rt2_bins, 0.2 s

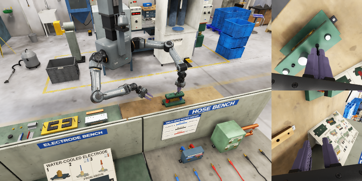R 446 42 1047, 67 49 -56, 17 63 76, 27. L 561 364 1013, 0 0 -100, 99 14 0, 4. Base. Camera 1206 -856 2072, -58 53 -62, 69 72 -3

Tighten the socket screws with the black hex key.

0 128 128 128 128 128 128 183 127 128 128 127 129 100 254 128 128 128
